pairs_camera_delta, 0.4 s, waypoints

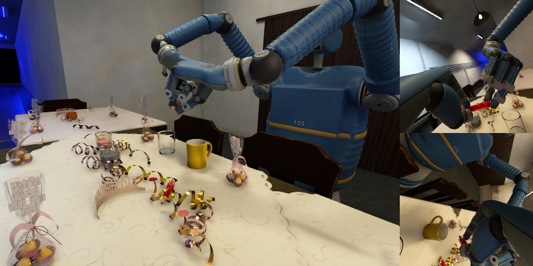R -60 -115 835, -12 88 -46, 99 5 -16, 5, tips 26 53 198, 29 95 200, 11 72 101, -19 68 90. L -77 -95 745, -52 62 59, 76 65 -2, 0, tips 26 -57 198, 30 -90 200, 11 -70 105, -19 -66 93. Camera 340, 0 -97 -25

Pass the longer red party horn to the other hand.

R: position x=+0 y=+0 z=+0 grip=+8 thumb thumb_x=+0 thumb_y=-7 thumb_z=+0 index index_x=-1 index_y=+8 index_z=+0 middle middle_x=+0 middle_y=-1 middle_z=+4 ring ring_x=+0 ring_y=-1 ring_z=+3 | L: position x=+0 y=+0 z=+0 rotation rx=+0.0 ry=+0.1 rz=+0.2 thumb thumb_x=+1 thumb_y=-14 thumb_z=-4 index index_x=+2 index_y=+15 index_z=-5 middle middle_x=+0 middle_y=-1 middle_z=-2 ring ring_x=+0 ring_y=-2 ring_z=-2
